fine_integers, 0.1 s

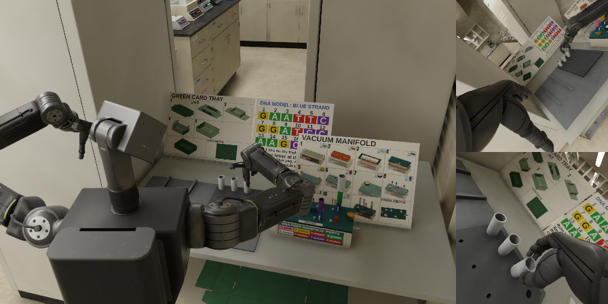R 649 -266 875, 0 1 -100, 99 11 0, 30, tips 12 18 104, 20 60 105, 5 61 105, -8 34 55, -17 32 50. L 399 206 1173, 0 0 -100, -91 42 0, 81, tips 13 10 103, 18 -89 104, 3 -90 105, -11 -90 102, -24 -88 86. Base. Camera -674 -291 1780, 86 6 -50, 5 -100 -4
64916,-26585,87491,-20894,-23403,-71,2997,1250,1776,10435,1953,5978,10518,515,6087,10481,-811,3365,5503,-1741,3239,4994,39929,20611,117332,-16901,26476,2,8060,1265,1035,10330,1774,-8904,10425,334,-8955,10524,-1054,-9010,10210,-2367,-8788,8574,0,0,0

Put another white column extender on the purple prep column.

64911,-26581,87212,-20898,-23422,-81,2241,1249,2181,10435,1954,5627,10512,515,5683,10481,-815,3364,5499,-1713,3248,4988,39894,20604,117346,-16896,26470,-9,8060,1266,1034,10330,1774,-8904,10425,334,-8955,10524,-1054,-9010,10210,-2367,-8788,8574,3,-2,1
